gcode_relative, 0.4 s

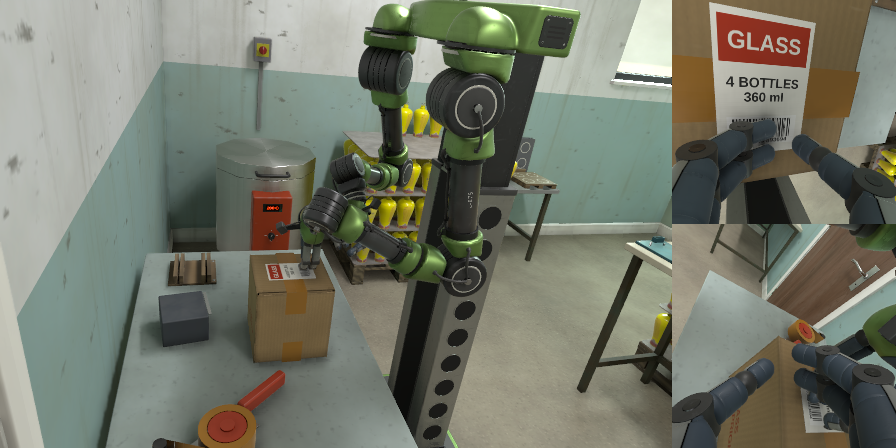R 224 68 263, 39 82 -42, 73 0 68, 15, tips 0 -17 145, 12 15 146, -12 15 146. L 324 59 227, 0 -31 -95, 0 -95 31, 13, tips 0 15 146, 12 -15 147, -12 -14 147. Base. Camera 558 1038 785, -27 -87 -41, -96 25 11

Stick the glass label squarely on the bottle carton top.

T1 G91 G1 X0.2 Y0.0 Z-0.1 A0.0 B0.0 C0.0 S15.0
T2 G91 G1 X56.1 Y0.7 Z-0.2 A0.0 B0.0 C0.0 S13.6
